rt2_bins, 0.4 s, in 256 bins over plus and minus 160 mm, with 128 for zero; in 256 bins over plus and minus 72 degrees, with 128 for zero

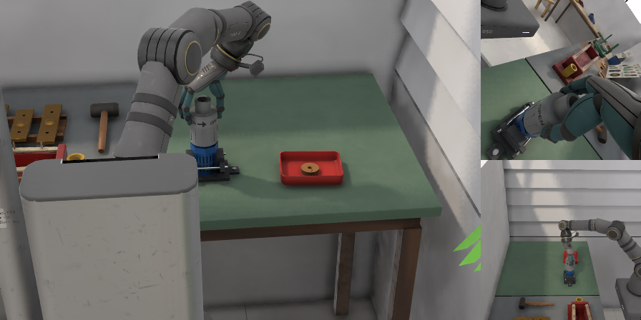R 461 -134 140, 0 -1 -100, -18 98 -1, 49, tips 12 8 105, 21 69 105, 6 69 105. Base. Camera -970 -88 935, 84 -7 -53, -9 -100 -1

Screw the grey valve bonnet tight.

0 128 128 127 128 128 41 147 128 128 128 128 128 128 128 128 128 128 128 128
